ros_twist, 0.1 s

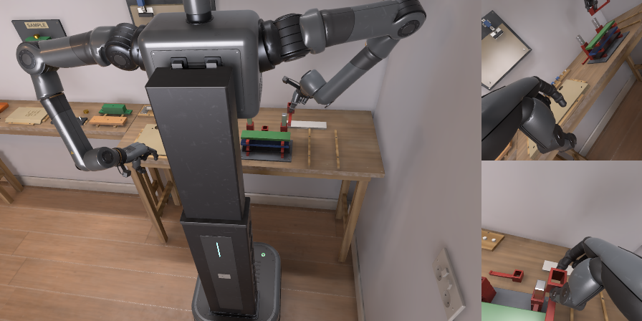R 390 -244 1012, 6 37 -93, 96 -26 -4, 14, tips 17 23 123, 25 63 125, 6 45 64, -14 43 56. L 102 303 943, 30 -7 -95, -86 41 -30, 32, tips 17 -13 123, 26 -79 125, 6 -44 75, -13 -40 67. Base. Camera -735 -212 1772, 72 13 -68, 11 -99 -7

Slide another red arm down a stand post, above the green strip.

right_twist: {linear: {x: 0.012, y: 0.056, z: -0.009}, angular: {x: 0.00, y: 0.00, z: 0.00}}
right_gripper: {position: 0.000}
right_thumb: {thumb_x: 0.000, thumb_y: 0.000, thumb_z: 0.000}
right_index: {index_x: 0.000, index_y: 0.000, index_z: 0.000}
right_middle: {middle_x: 0.000, middle_y: 0.000, middle_z: 0.000}
right_ring: {ring_x: 0.000, ring_y: 0.000, ring_z: 0.000}
left_twist: {linear: {x: 0.000, y: 0.000, z: 0.000}, angular: {x: 0.00, y: 0.00, z: 0.00}}
left_gripper: {position: 0.032}
left_thumb: {thumb_x: 0.000, thumb_y: 0.000, thumb_z: 0.000}
left_index: {index_x: 0.000, index_y: 0.000, index_z: 0.000}
left_middle: {middle_x: 0.000, middle_y: 0.000, middle_z: 0.000}
left_ring: {ring_x: 0.000, ring_y: 0.000, ring_z: 0.000}
cmd_vel: {linear: {x: 0.000, y: 0.000}, angular: {z: 0.00}}
